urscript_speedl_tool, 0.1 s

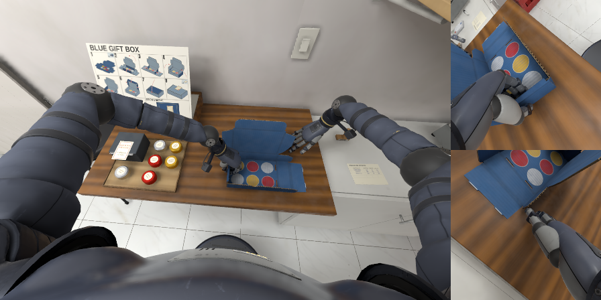R 389 635 433, 37 93 3, -92 37 -9, 30, tips 56 104 74, 27 144 97, 5 153 102, -18 145 97, -40 122 85. L 8 659 320, -17 98 3, -97 -18 15, 7, tips 15 -42 122, 20 -64 124, 4 -64 123, -12 -63 120, -28 -65 109. Base. Head 7 57. Camera 1545, 0 84 54, 100 0 0

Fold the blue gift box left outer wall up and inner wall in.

speedl(in_tool([0.000, 0.000, 0.000, 0.00, 0.00, 0.00]), a=5) # right
rq_move(176) # right
set_thumb([0.000, 0.000, 0.000]) # right
set_index([0.000, 0.000, 0.000]) # right
set_middle([0.000, 0.000, 0.000]) # right
set_ring([0.000, 0.000, 0.000]) # right
set_little([0.000, 0.000, 0.000]) # right
speedl(in_tool([0.000, 0.000, 0.000, 0.00, 0.00, 0.00]), a=5) # left
rq_move(224) # left
set_thumb([-0.001, 0.016, 0.000]) # left
set_index([-0.001, -0.018, 0.002]) # left
set_middle([0.000, -0.018, 0.000]) # left
set_ring([0.000, 0.000, 0.000]) # left
set_little([0.000, -0.012, 0.000]) # left
set_base([0.000, 0.000, 0.00])
set_head([0.00, 0.00])
